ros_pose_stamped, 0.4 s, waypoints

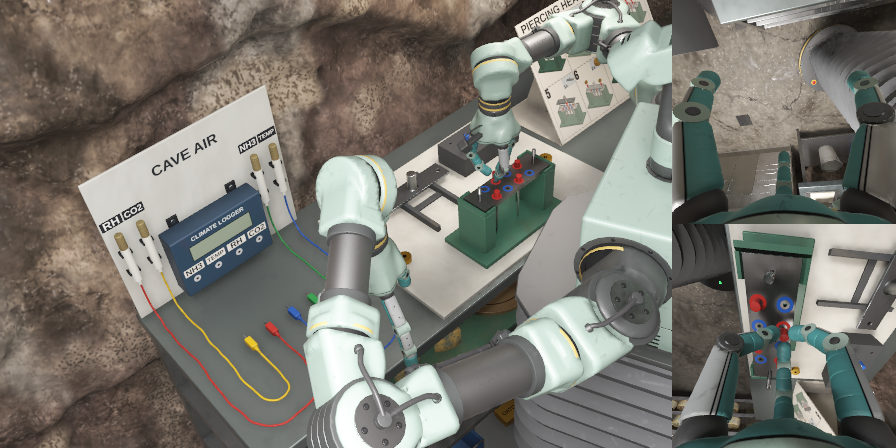R 377 -263 163, 0 0 -100, 69 -72 0, 12, tips 0 -14 146, 12 7 146, -12 7 146. L 324 300 346, 0 0 -100, 0 -100 0, 142, tips 0 82 147, 71 -41 147, -71 -41 147. Base. Camera -70 863 1159, 45 -59 -67, -86 -50 -14
right_pose: {position: {x: 0.3772, y: -0.2632, z: 0.1631}, orientation: {x: 0.927, y: 0.374, z: -0.002, w: 0.001}}
right_gripper: {position: 0.0119}
right_thumb: {thumb_x: 0.0000, thumb_y: -0.0137, thumb_z: 0.1462}
right_index: {index_x: 0.0124, index_y: 0.0073, index_z: 0.1459}
right_middle: {middle_x: -0.0119, middle_y: 0.0068, middle_z: 0.1464}
left_pose: {position: {x: 0.3243, y: 0.2997, z: 0.3459}, orientation: {x: -1.000, y: 0.000, z: 0.001, w: 0.000}}
left_gripper: {position: 0.1421}
left_thumb: {thumb_x: 0.0000, thumb_y: 0.0820, thumb_z: 0.1466}
left_index: {index_x: 0.0711, index_y: -0.0411, index_z: 0.1465}
left_middle: {middle_x: -0.0711, middle_y: -0.0410, middle_z: 0.1465}
base: {forward: 0.0000, left: 0.0000, turn_left: 0.000}

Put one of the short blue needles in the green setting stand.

right_pose: {position: {x: 0.4160, y: -0.3100, z: 0.1931}, orientation: {x: 0.966, y: 0.258, z: 0.001, w: 0.002}}
right_gripper: {position: 0.0213}
right_thumb: {thumb_x: 0.0000, thumb_y: -0.0184, thumb_z: 0.1464}
right_index: {index_x: 0.0169, index_y: 0.0100, index_z: 0.1462}
right_middle: {middle_x: -0.0164, middle_y: 0.0088, middle_z: 0.1467}
left_pose: {position: {x: 0.3239, y: 0.2995, z: 0.3461}, orientation: {x: -1.000, y: 0.000, z: 0.000, w: 0.000}}
base: {forward: 0.0000, left: -0.0003, turn_left: 0.000}
